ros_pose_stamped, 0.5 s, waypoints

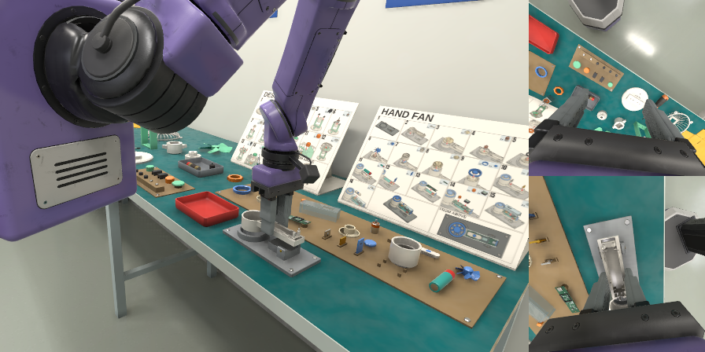R 356 -284 51, 0 0 -100, -92 38 0, 28. L 510 280 329, 0 0 -100, 0 100 0, 94. Base. Camera -196 -498 342, 87 38 -31, 42 -90 6
right_pose: {position: {x: 0.3557, y: -0.2835, z: 0.0510}, orientation: {x: 0.555, y: -0.832, z: 0.000, w: 0.001}}
right_gripper: {position: 0.0280}
left_pose: {position: {x: 0.5097, y: 0.2798, z: 0.3294}, orientation: {x: 0.000, y: 1.000, z: 0.000, w: 0.000}}
left_gripper: {position: 0.0940}
base: {forward: 0.0000, left: 0.0000, turn_left: 0.000}

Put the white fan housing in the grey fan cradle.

right_pose: {position: {x: 0.3554, y: -0.2837, z: 0.0243}, orientation: {x: 0.556, y: -0.831, z: 0.000, w: 0.000}}
right_gripper: {position: 0.0171}
left_pose: {position: {x: 0.5098, y: 0.2798, z: 0.3294}, orientation: {x: 0.000, y: 1.000, z: 0.000, w: 0.000}}
base: {forward: 0.0002, left: 0.0000, turn_left: 0.000}
